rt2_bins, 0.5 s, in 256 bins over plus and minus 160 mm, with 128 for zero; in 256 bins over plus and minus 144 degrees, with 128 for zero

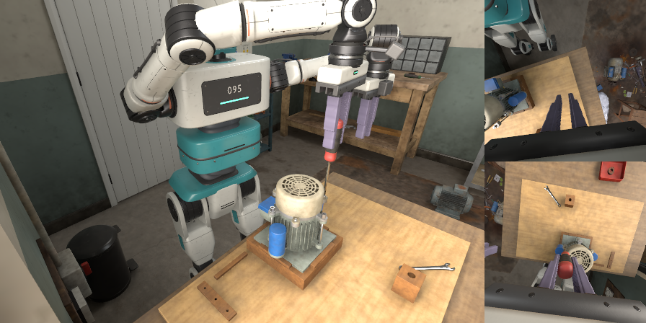R 462 60 335, 0 0 -100, 20 -98 0, 28. L 396 293 269, 0 0 -100, -1 100 0, 18. Base. Camera 806 -425 597, -72 49 -49, 57 82 -2

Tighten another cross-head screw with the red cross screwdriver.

0 127 129 128 128 128 179 254 128 128 128 128 128 128 220 128 128 128
